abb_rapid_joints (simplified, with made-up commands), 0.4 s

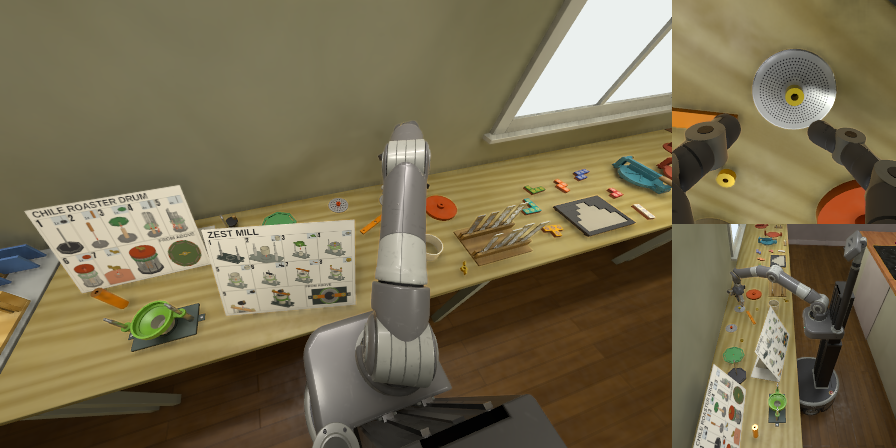R joints 22 61 -13 55 -9 77 5, 699 -343 92, -1 0 -100, 49 -87 -1, 56, tips 0 -49 176, 30 121 160, 0 30 178, -30 125 157. Torso joints 860. Base. Head -16 52. Camera 13 135 825, 60 -17 -78, -28 -96 0
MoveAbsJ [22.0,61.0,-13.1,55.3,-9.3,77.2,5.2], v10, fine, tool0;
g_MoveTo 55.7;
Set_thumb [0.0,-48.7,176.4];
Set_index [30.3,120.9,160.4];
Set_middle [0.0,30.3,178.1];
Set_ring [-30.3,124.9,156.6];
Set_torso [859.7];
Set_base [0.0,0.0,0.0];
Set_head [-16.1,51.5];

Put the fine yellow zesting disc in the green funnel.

MoveAbsJ [22.9,63.6,-13.0,52.0,-9.1,77.3,5.0], v50, fine, tool0;
g_MoveTo 41.2;
Set_thumb [0.0,-39.5,175.3];
Set_index [30.3,124.4,157.1];
Set_middle [0.0,26.5,177.1];
Set_ring [-30.3,125.0,156.5];
